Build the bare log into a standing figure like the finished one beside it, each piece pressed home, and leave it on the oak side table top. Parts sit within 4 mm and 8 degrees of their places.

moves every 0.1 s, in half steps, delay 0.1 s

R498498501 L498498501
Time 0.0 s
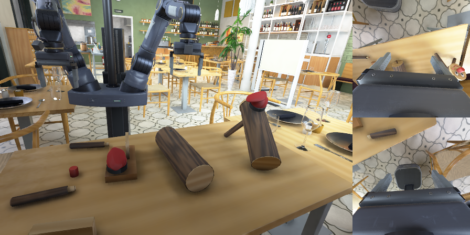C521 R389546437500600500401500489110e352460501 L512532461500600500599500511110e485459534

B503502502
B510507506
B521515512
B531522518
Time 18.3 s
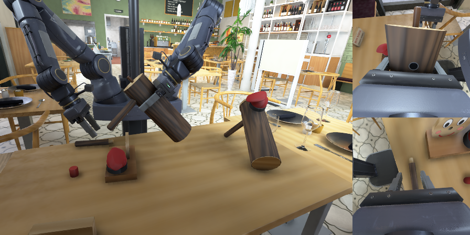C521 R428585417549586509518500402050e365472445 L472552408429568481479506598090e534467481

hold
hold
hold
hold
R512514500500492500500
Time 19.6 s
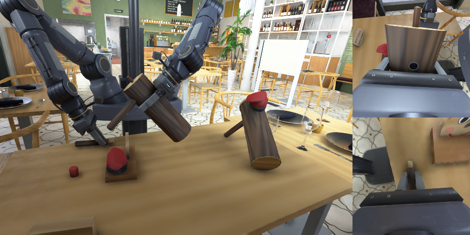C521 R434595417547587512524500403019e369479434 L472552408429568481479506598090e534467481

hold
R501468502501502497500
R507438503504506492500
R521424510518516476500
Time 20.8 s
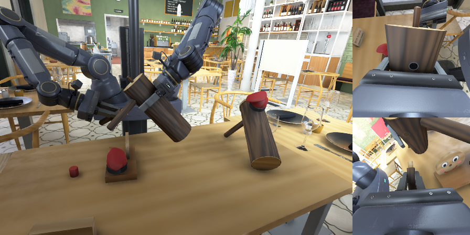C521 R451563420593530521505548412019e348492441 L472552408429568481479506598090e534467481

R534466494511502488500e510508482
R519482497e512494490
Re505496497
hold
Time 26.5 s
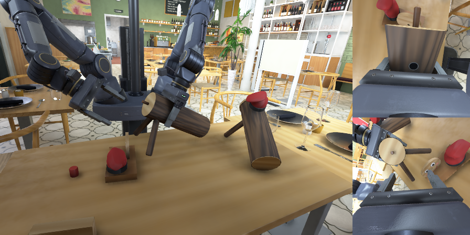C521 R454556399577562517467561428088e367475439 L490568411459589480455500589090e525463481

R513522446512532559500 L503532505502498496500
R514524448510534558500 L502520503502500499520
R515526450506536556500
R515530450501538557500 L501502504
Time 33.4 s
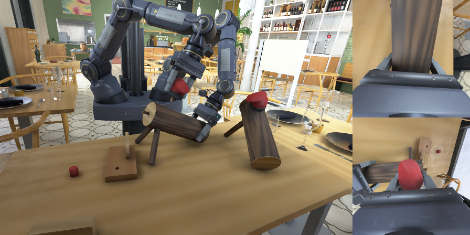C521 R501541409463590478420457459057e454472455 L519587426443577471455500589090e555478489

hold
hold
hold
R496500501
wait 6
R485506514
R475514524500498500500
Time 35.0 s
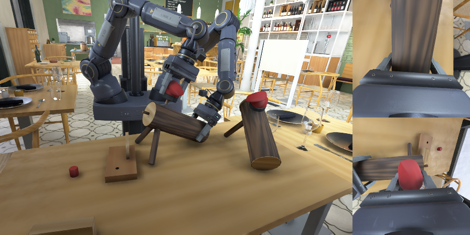C521 R496545413463590478420457458057e450468457 L519587426443577471455500589090e555478489

R492512498
hold
hold
hold
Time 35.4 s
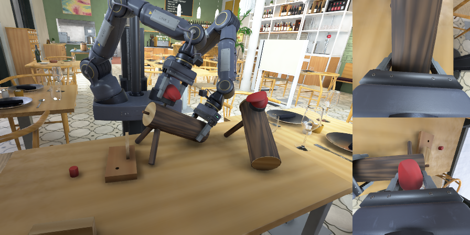C521 R494548413462590478420457458057e449468457 L519587426443577471455500589090e555478489

R492510498
R488520496
R485524495
R488520496
R488522496
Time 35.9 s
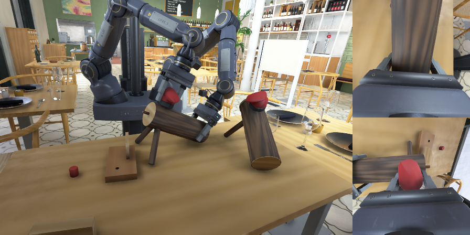C521 R493550413462590478420457458057e449468456 L519587426443577471455500589090e555478489

hold
hold
R494508499
R499496503
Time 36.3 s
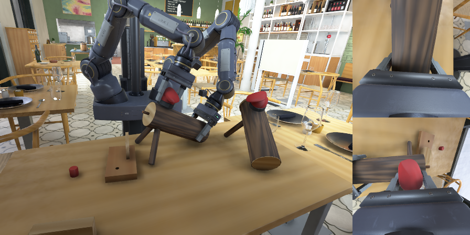C521 R493550413462590478421456458057e449468456 L519587426443577471455500589090e555478489

R499492503
hold
hold
R499492503499500498516
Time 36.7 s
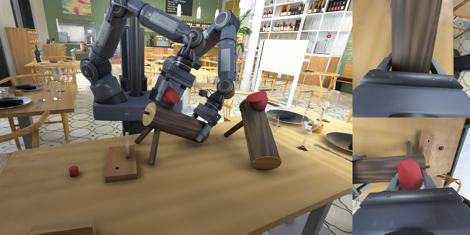C521 R493550412462590478421456458057e449468456 L519587426443577471455500589090e555478489

hold
R499492503502500499500
hold
R499496503502500499515
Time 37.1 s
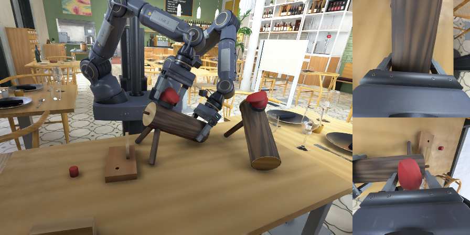C521 R493549413462590478421456458073e449468457 L519587426443577471454500589090e555478489

R508474509
R518442512499502498523
R512412511497516488500
R496400501495534477500
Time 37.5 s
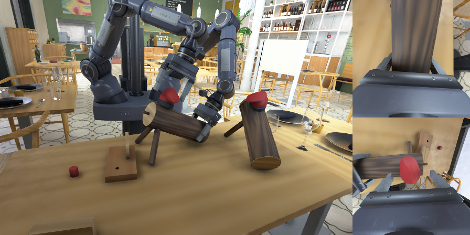C521 R496541414463591479419458459109e449467458 L519587426443577471454500589090e555478489

R471408488494552466500
R451428477494566458500
R437454470497572456500
R434478465502574456500
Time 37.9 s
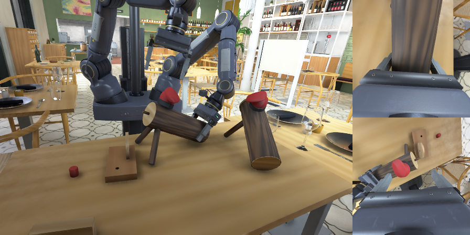C521 R490524411481597486402481497110e436460460 L519587426443577471454500589090e555478489

R431508464507576460500
R431534464512578461500
R432562466516576463500
R434582465520574465500
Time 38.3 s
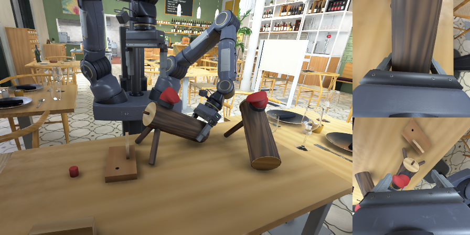C521 R476527403506600496414507551110e418454459 L519587426443577471454500589090e555478489

R441596469522566471500
R448606472523560473500
R456614476523552477500
R460618479523548480500
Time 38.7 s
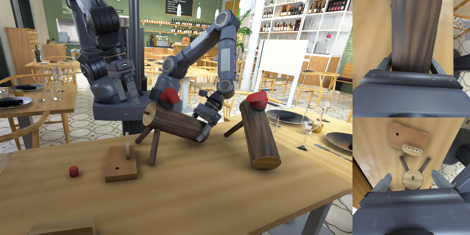C521 R464549396527596504450510586110e410456454 L519587426443577471454500589090e555478489

R469618482522542483500
R480610487519536485500
R494582494511520491500
R506548501503506498500
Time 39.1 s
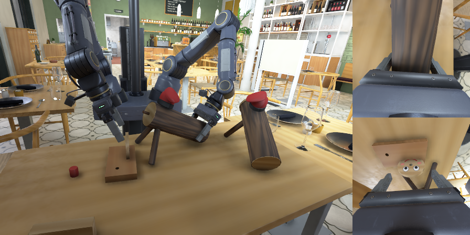C521 R459570393539592509475501597110e410464440 L519587426443577471454500589090e555478490

R508520504500500500500
R504506502
hold
hold
hold
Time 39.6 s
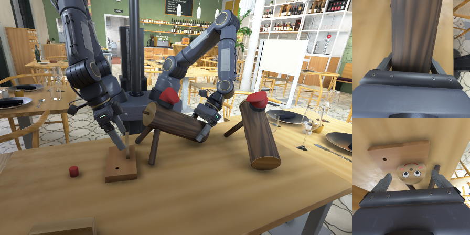C521 R460577393541591509478500598110e411467436 L519587426443577471454500589090e555478489

hold
hold
R501498502
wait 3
R506520506500498500500
R515540509500496500500
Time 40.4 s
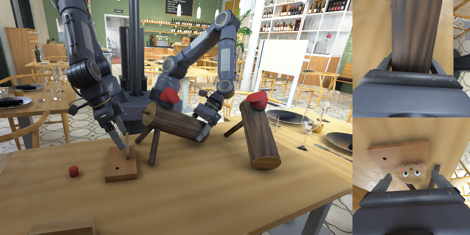C521 R460577393541591509478500598110e411467436 L519587426443577471454500589090e555478489

R521548510
R519542507500500500460
R511528505500500500460
R504512502499500498460
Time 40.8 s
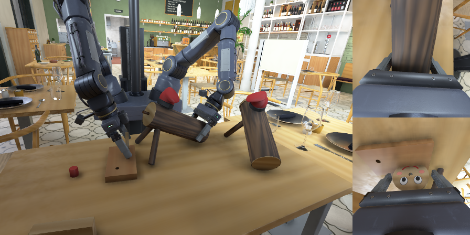C521 R464586394540591510476500597110e415472431 L519587426443577471454500589090e555478489

hold
R498500501500500500460
R498500501500500500490
R498500501500500500490
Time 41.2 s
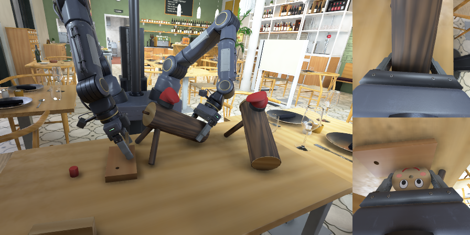C521 R465588395541591510476500597093e415473430 L519587426443577471454500589090e555478489

R498500501500500500490
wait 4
R499472503
R499442503498500501500
R498412504496496508500
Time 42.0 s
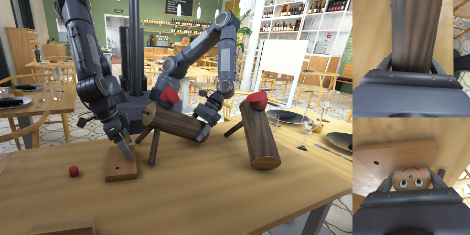C521 R465587395540591510476500597093e415472431 L519587426443577471454500589090e555478490

R496400505493490519500
R496400508486482533500
R493412512482474545500
R504428517481474548500
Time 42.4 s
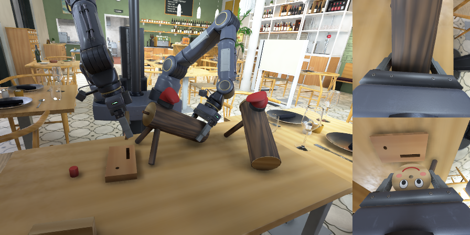C521 R464567395528596507469502595093e417462444 L519587426443577471455500589090e555478489

R515448519485478543500
R523478521492486527500
R523500516
R511506509501498502500
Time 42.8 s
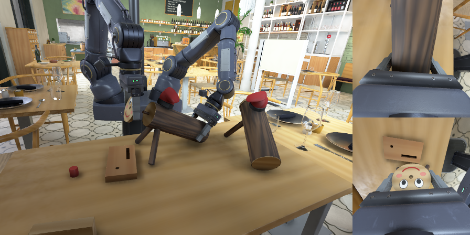C521 R467556399499600499454500589093e428458455 L519587426443577471454500589090e555478489

R503502505
hold
hold
hold
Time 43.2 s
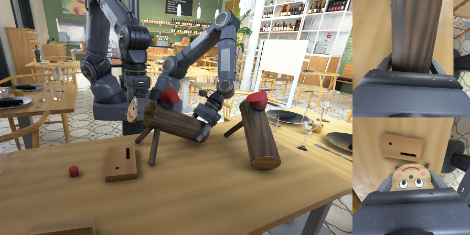C521 R469557400498600499454500589093e429459455 L519587426443577471454500589090e555478489

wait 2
R511506509
R525514517497500499500
R529518519
R523514516
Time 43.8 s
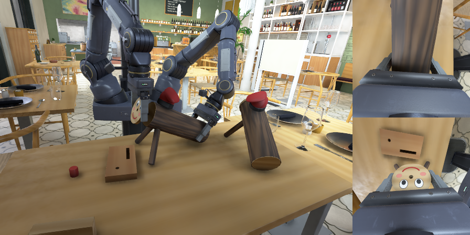C521 R473559402498600498454500589093e431459455 L519587426443577471454500589090e555478489

R511506509
R506502506
hold
hold
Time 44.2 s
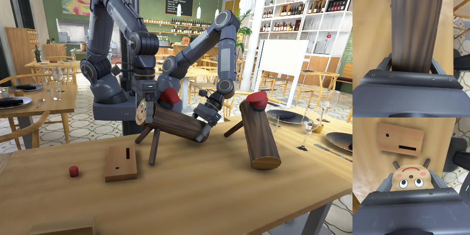C521 R475560404498600498454501589093e434460456 L519587426443577471455500589090e555478489

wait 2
R506502506
R514508510
R520510513
R518510512
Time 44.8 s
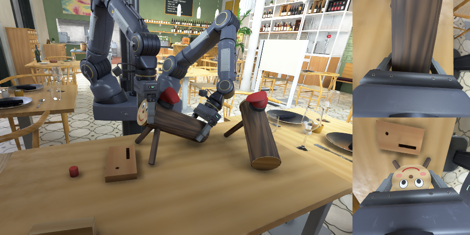C521 R477561404498600498454501589093e435461456 L519587426443577471455500589090e555478489

R518510512
R522512515
hold
R514508510
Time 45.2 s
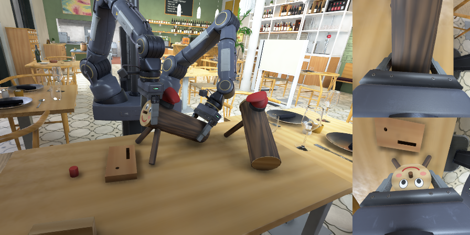C521 R480563406497600498454501589094e438462456 L520587426443577471454500589090e555478489

hold
hold
R499500503
R490496499
R489494498
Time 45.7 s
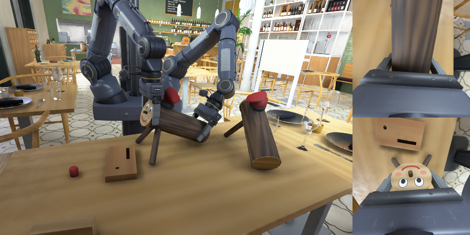C521 R480563406497600498454501589093e438462456 L520587426443577471454500589090e555478490

hold
hold
hold
R496496501500500500516
hold
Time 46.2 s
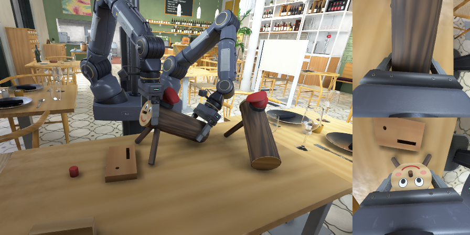C521 R480563406498600498454501589093e437461456 L519587426443577471454500589090e555478489

hold
hold
R496498501
hold
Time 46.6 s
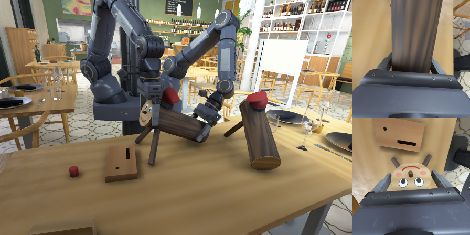C521 R479563406498600498454501589109e437461456 L519587426443577471455500589090e555478489

R498494501
R498468501
R497440499500498500460
R485422491503496498460
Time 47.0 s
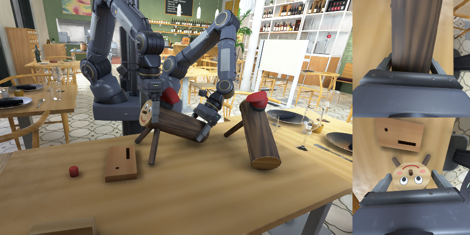C521 R479560406498600498454500589109e436461457 L519587426443577471455500589090e555478489

R466420477506494494460
R437458455511492488500
R415502441516488485500
R404528431518486483460
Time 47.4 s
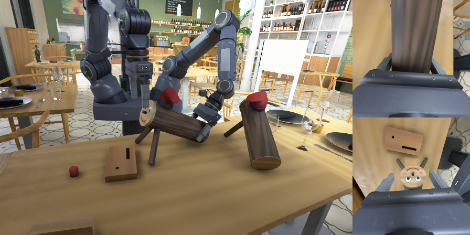C521 R470547399504600504449498586089e426457456 L519587426443577471455500589090e555478489

R408536433515486483472
R410542437512488482500
R412550438514488481500
R413558437514486481500
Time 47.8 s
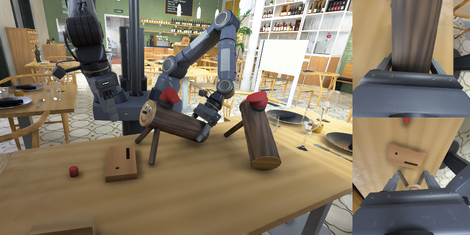C521 R451555385516597516441496580064e416463442 L519587426443577471455500589090e555478489

R416564438512486482500
R422568446511488481500
R424574450511490481500
R435580459510490482500
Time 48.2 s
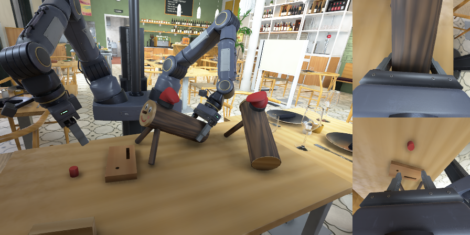C521 R434569372527592528433497574054e408476426 L519587426443577471455500589090e555478490

R450580471509490485500
R475564488505494489500
R499540503
R508518509
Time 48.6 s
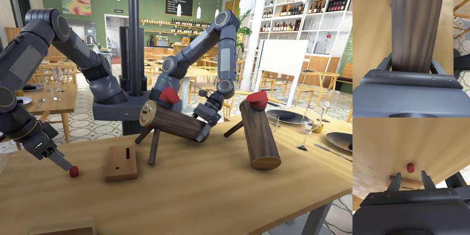C521 R425584366534587535429500570054e402493414 L519587426443577471455500589090e555478490

hold
hold
hold
hold
R505514508
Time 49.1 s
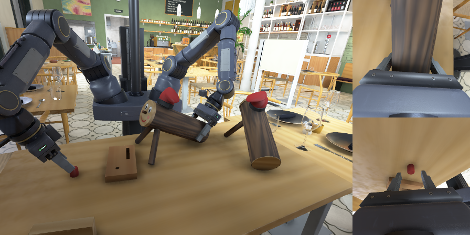C521 R426586367534588534429500570054e402493414 L519587426443577471455500589090e555478489

R512530514500500500460
R515534516502500499460
R512526511500500500460
R505516508
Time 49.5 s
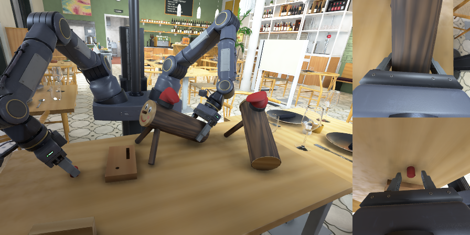C521 R428591369534587535429500570054e403495413 L519587426443577471455500589090e555478489

R502506506500500500460
R499498503500500500466
hold
hold
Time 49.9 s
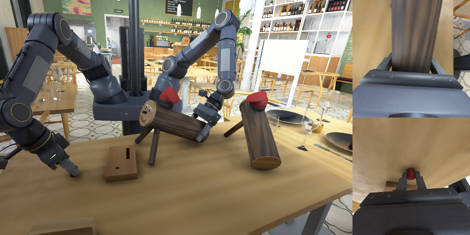C521 R429593370534587535429500570023e403495413 L519587426443577471455500589090e555478489

hold
R502470503501500497500
R507440507504498492500
R526414526512492475500
R547406543523484459500
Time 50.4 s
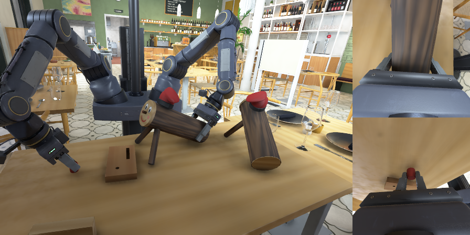C521 R430587370536586536428501570023e402492414 L519587426443577471455500589090e555478489

R556406552527482446500
R557414554526484442500
R558420555525486440500
R560426554524488439500
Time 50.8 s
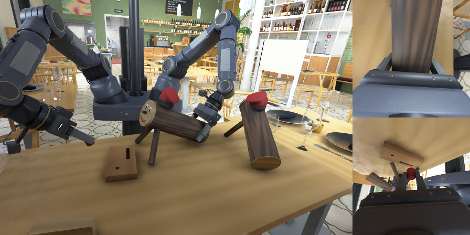C521 R441568380556563553424515563023e396491415 L519587426443577471455500589090e555478489

R561436553524490439500
R565442555523494440500
R572448558521496441500
R572458555517498450500
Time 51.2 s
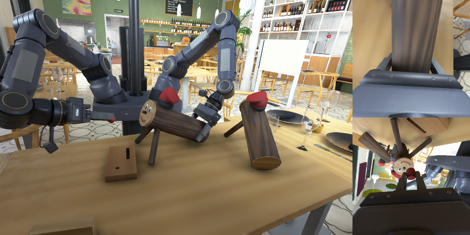C521 R454555391571524566431538562023e392495414 L519587426443577471455500589090e555478490

R558482541511500469500
R538500525
R515506512
hold
